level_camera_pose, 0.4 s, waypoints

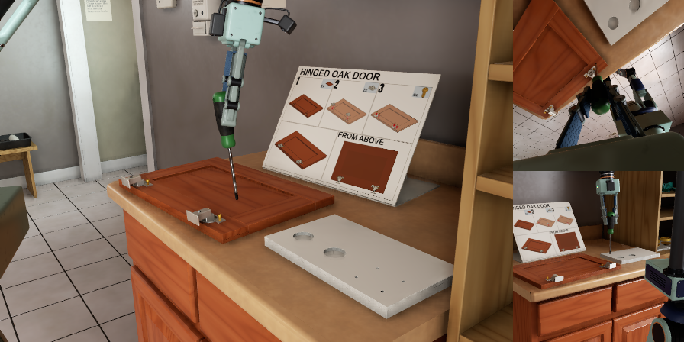R -56 149 854, -18 98 -9, 22 -5 -97, 32. Base. Camera 378, -1 29 96, 100 3 0
R486537463482598491522495403032 B500500500

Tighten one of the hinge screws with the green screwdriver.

R482542464472595488532498405028 B499500500
